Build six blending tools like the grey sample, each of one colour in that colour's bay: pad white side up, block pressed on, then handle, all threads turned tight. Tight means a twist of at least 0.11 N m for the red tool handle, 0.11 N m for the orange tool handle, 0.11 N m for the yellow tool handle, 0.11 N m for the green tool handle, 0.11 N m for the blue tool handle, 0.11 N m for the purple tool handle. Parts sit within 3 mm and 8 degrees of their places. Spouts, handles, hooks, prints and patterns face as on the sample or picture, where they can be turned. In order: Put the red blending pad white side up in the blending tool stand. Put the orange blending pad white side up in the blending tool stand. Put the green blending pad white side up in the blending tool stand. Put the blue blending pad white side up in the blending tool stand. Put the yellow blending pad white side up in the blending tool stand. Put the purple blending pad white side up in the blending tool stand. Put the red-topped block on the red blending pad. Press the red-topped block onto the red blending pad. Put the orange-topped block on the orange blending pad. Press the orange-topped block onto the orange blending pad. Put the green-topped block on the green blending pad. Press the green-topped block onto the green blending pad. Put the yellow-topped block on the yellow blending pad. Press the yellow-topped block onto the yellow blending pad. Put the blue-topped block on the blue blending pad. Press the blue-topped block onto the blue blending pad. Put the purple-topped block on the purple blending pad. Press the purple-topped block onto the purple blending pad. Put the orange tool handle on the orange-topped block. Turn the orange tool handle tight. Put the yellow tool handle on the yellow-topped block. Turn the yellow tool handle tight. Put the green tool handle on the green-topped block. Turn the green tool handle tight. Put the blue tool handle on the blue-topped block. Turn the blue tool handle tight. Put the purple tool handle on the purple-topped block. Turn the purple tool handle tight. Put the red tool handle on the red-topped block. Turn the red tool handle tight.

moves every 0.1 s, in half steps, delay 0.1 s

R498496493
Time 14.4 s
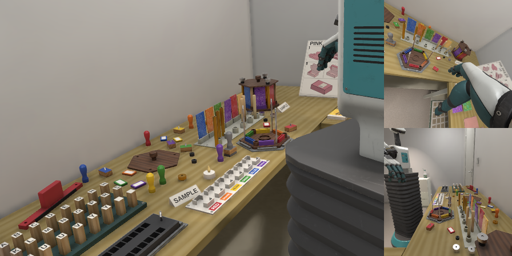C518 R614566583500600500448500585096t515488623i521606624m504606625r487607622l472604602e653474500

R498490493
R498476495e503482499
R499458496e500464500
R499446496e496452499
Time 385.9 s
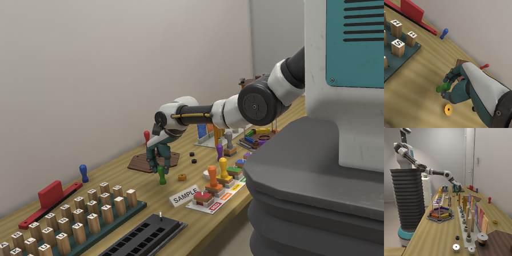C518 R463621532500600500420500560019t515528625i524562626m506561626r490540566l479539560e534553459

Rt500508498i499498499m500497499
Rt502519495i498495497m500492497r500500498l500501498
Rt503527491i498491496m499489495r500500497l501500497
Rt503524492l501500497
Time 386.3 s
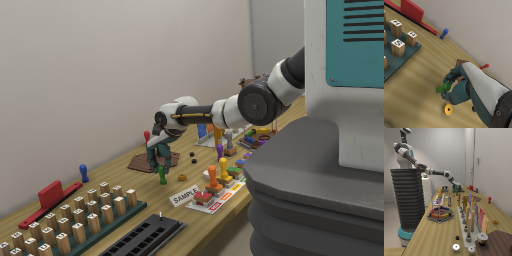C518 R463621532500600500420500560016t515530624i524561625m506560625r490540565l479539559e534553460

Rt502518495i499491497m500490496r500500497l501501497
Rr500500497l501500497
Rl500500498
Rr500500497l500500498
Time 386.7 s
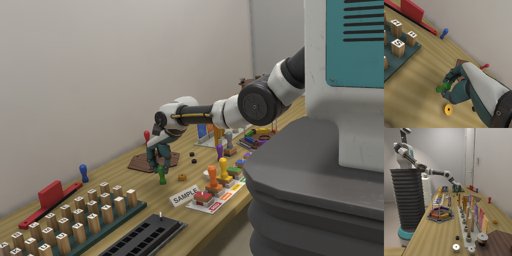C518 R463621532500600500420500560015t515530624i524561625m507560625r491540561l479539555e534553459

R503482497500498500500
R505458498500494500500r500501497l500501498
R526444499500480500500
R557444495500456500500
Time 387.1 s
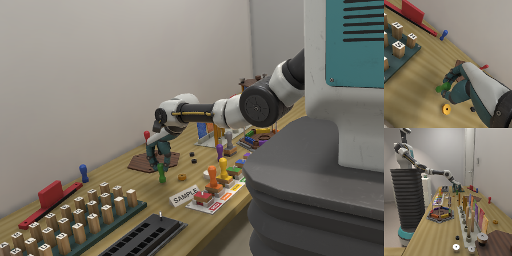C518 R463616532500600500418500557015t515530624i524561625m507560625r491541558l479540553e537556460

R583452494500434500500t502520494i498491497r499501499l500501499
R589462494500426500500t502522493i498489497m499488495
R589470494500424500500t502524491i497488496m499487494r499501499l500501499
R587476493498424499500t503525490r500501499
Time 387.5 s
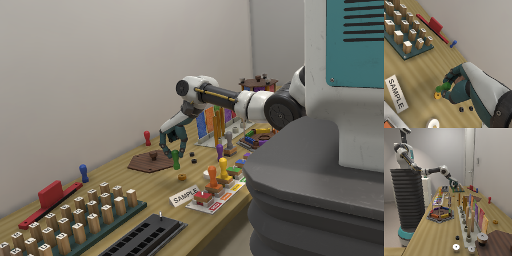C518 R477608531500600501402500522015t515531625i524561625m507561625r490541557l478541552e551560465

R587476493498426499500r500502499
R587476493498426499500t503525491i498487495
R589476494498426499500
R589476496497426501500
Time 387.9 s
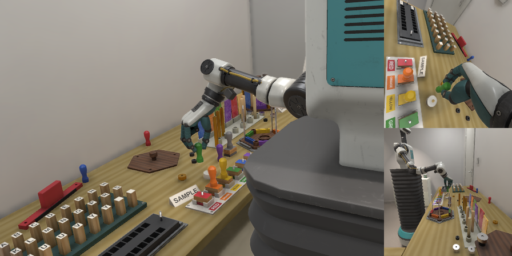C518 R498603530500600501407501463015t515531624i524561625m507560625r490543556l478542551e564554477

R587486495497428501500
R587498495498428499500
R570512493498442499500
R540530495498468499500
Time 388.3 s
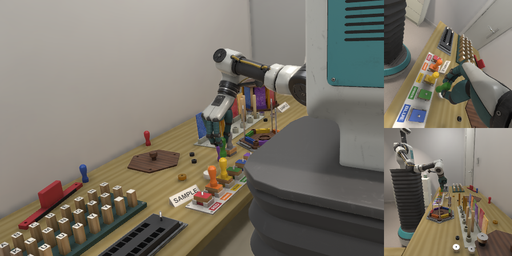C518 R515602529500600500438500422015t515531624i525561625m507560625r490543556l478542551e566550482

R515532495500488500500
R502520494t502518494i498492497m498490495
R501504496501500498500
R501498498
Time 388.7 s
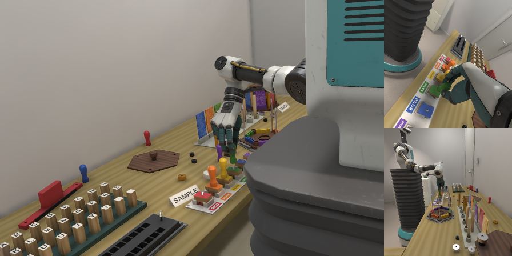C518 R518608529499600500445500416015t515530624i524561625m506560625r490543556l478542551e564549481

hold
R501496496
hold
hold
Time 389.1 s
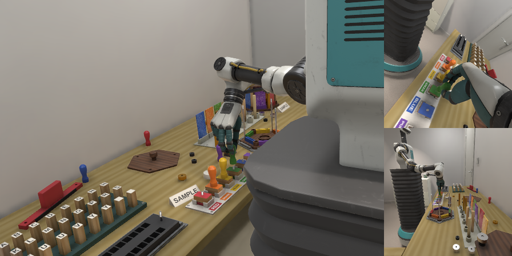C518 R518608529500600500445500417015t516531624i524561625m505560625r490543556l478542551e564549481

hold
R501496498
R503498499
R503502499
R501504496
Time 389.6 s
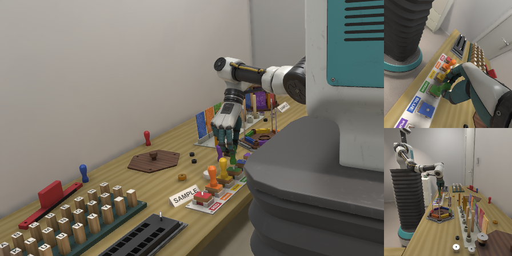C518 R519608529500600500445500417015t516531624i524561625m505560625r490543556l478542551e563549481

R499504496
R501506496t501517495i498491497
R501506496
R501506496
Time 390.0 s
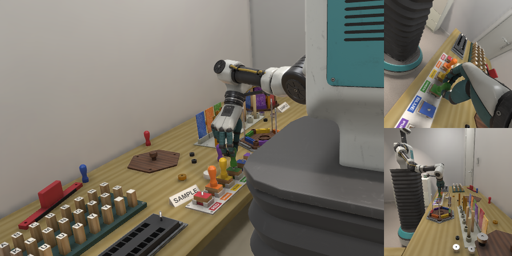C518 R519610529500600500445500417015t515530624i524561625m505560625r490543556l478542551e562549481

R499504496
R499502496
R501500496
hold
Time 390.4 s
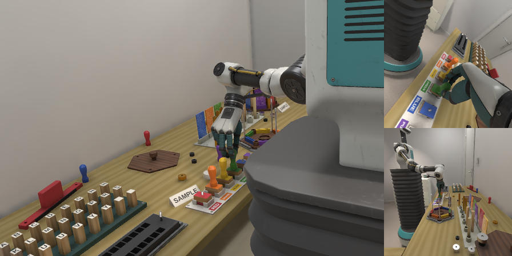C518 R519612529500600500445500417015t515530624i524561625m505560625r490543556l478542551e562549481

hold
hold
R501496498502534501500
R501498498502568501500
R506498496500586500500t501519494i498490497
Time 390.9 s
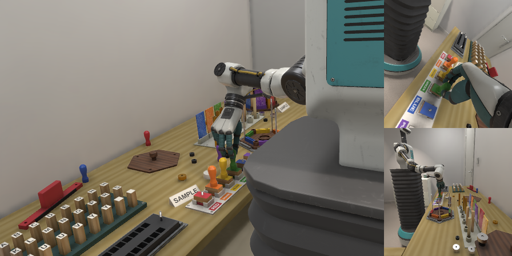C518 R518612529500600501433501426015t515530624i524561625m505560625r490543556l478542551e571553479

R504498495500594500500t501522493i498489496m500489495
R501496496499598502500t502525491i498488495m500488494
R499496496499596502500
R499498496499594502500i498488496
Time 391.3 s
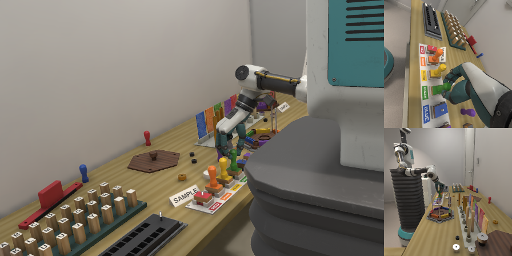C518 R519612529501600500401501484015t514530624i523560625m506560624r490543556l478542551e593559472

R499498496502592501500
R499498496502590501500
R499498497500592500500
R499498497500596500500
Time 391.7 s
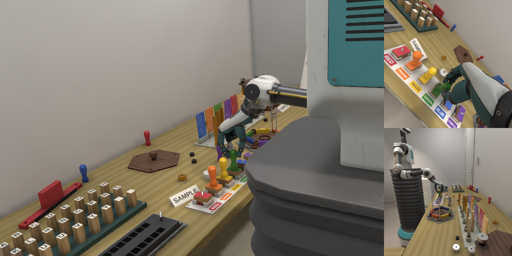C518 R519612529500600500412500548015t514530624i524560625m506560624r490543556l478542551e597566461

R499498497503600499500
R501498498503606499500
R499498497501610498500
R499498497501612498500
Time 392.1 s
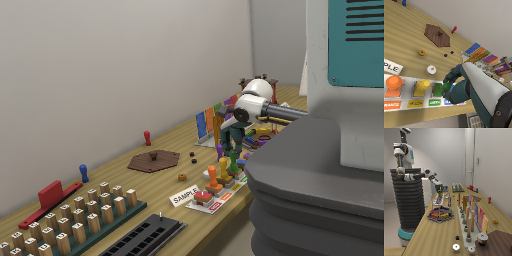C518 R519612529499600500457500590015t514530624i524560625m506560624r490543556l478542551e588573451

R499498497501612498500
R499498497501610498500
R499498497499610497500
R499498497499612497500
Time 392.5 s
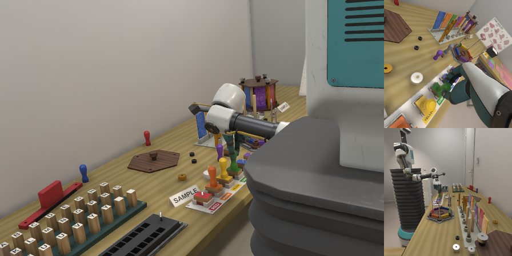C518 R519612529499600500544500590015t514530624i524560625m506560624r490543556l478542551e561573448

R499498497499610497500
R499496496501610498500m500488495
R499496496501606498500t503524492i498489496m500489495
R499496497500596500500t503525491i498488496m500488495
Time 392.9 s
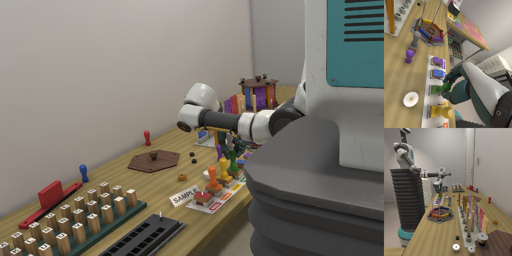C518 R519612529499600500591500541015t514530624i524560625m506560625r490543556l478542551e547564456

R501496498500588500500
R501496496500564500500
R501496496500530500500t503518495i498492497m499491496
hold
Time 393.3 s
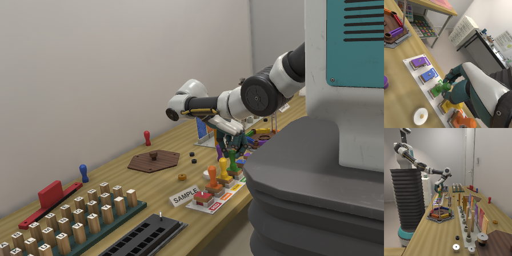C518 R519612529500600500598500478015t514530624i524560625m507560625r490543556l478542551e535548467

R501496496500500500500
hold
hold
R501496498500500500500t502517495
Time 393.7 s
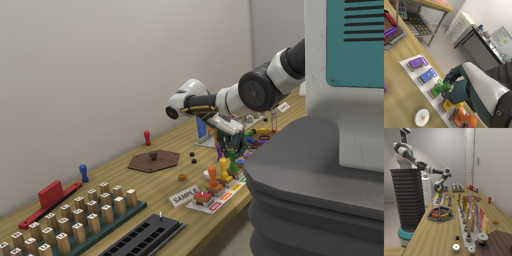C518 R519612529500600500597500478015t515530625i523561625m506560625r490543556l478542551e535548468

R501496498500502500500t501508498i499496499m500496498
R501496496500498500500t500499500i500501500m500501500
R501496496500468500500t500498500i500502500m500502500
R501496496500434500500t500496500i500504500m500504500
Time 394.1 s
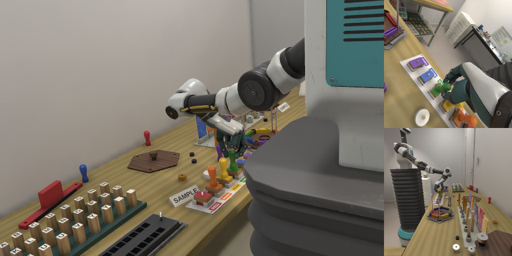C518 R519612529500600500598500480018t514529625i523562625m506561625r490543556l478542551e535547468

R501496496500412500500t500493500i500508500m500509500r500498502l500499502
R501496496502398501500t500495500i500508500m500509500r500499504l501498503
R501498496502390501500i500505500m500505500r500498507l501498505
R501498496500384500500i500501500l500499504
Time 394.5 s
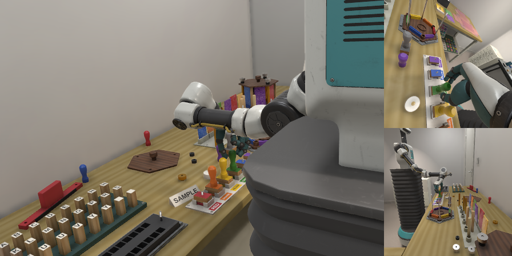C518 R519612529500600500584501554033t514523625i523571625m506570625r490542560l479540554e550567453

R501496498500386500500t500501500r500500504
R501496498500386500500r500500502l500500502
R501496498502388501500m501500500r500500502
R501496498502386501500l501500502
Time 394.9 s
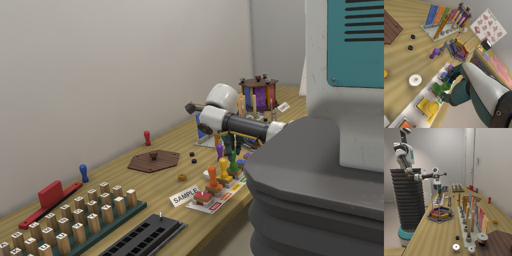C518 R519612529500600500517500599032t515523625i523570625m506570625r490541564l478539558e570575447

R501496498500386500500r500500502
R501496498499386502500r500499501
R498496499499390502500r500499501l500500501
R498498499499398502500
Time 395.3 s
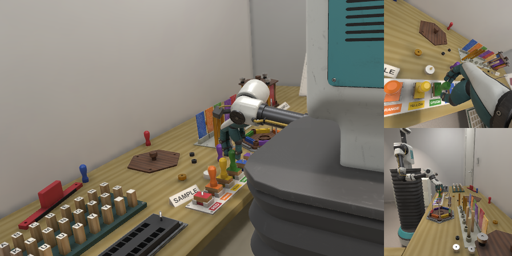C518 R519612529501600501440500580032t515523625i523570625m507570625r490540566l479539559e591571454

R498498499497404501500
R501496498497406501500
R498494499497408501500
R500496500497410501500
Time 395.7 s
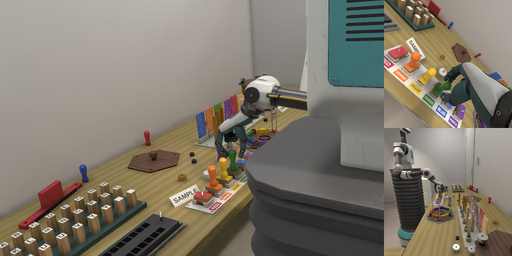C518 R519612529501600501403501523032t515523625i523570625m507570625r490540566l479539560e598562467

R499496502497410501500
R500494500497416501500
R496494499499444502500
R499496497500478500500
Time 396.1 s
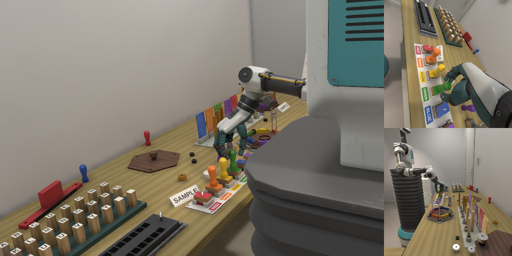C518 R519612529500600500405500468032t515523625i523570625m507570625r490540566l479539560e587558475

R501496496
hold
Rt500507499i500495500m500495500
R501496498500502500500
